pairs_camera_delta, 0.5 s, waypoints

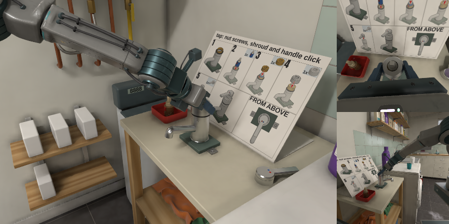R 94 -17 733, 53 34 78, 70 34 -63, 56. Base. Camera 1235, -1 -88 -47

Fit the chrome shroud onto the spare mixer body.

position x=+0 y=-1 z=+2 rotation rx=+0.5 ry=-0.3 rz=+0.4 grip=-10 | base forward=+0 left=+0 turn_left=+0.0
